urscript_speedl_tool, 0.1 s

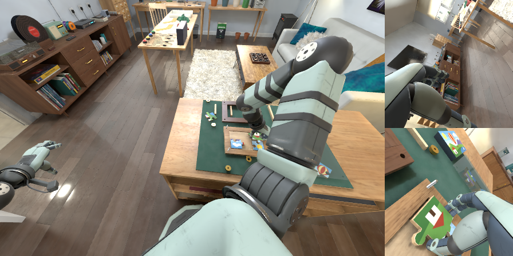R 340 557 368, -1 100 -2, 99 1 -12, 51, tips 13 7 105, 20 71 105, 6 71 105, -8 36 47. L -499 439 199, -28 90 34, 15 39 -91, 81, tips 13 10 103, 18 -89 104, 3 -89 105, -11 -90 102. Base. Head -34 52. Camera 600, 0 79 61, 100 0 0

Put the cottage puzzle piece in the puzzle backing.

speedl(in_tool([0.000, 0.000, 0.000, 0.00, 0.00, 0.00]), a=5) # right
rq_move(139) # right
set_thumb([0.000, 0.000, 0.000]) # right
set_index([0.000, 0.000, 0.000]) # right
set_middle([0.000, 0.000, 0.000]) # right
set_ring([0.000, 0.000, 0.000]) # right
speedl(in_tool([0.000, 0.000, 0.000, 0.00, 0.00, 0.00]), a=5) # left
rq_move(0) # left
set_thumb([0.000, 0.000, 0.000]) # left
set_index([0.000, 0.000, 0.000]) # left
set_middle([0.000, 0.000, 0.000]) # left
set_ring([0.000, 0.000, 0.000]) # left
set_base([0.000, 0.000, 0.00])
set_head([0.00, 0.00])
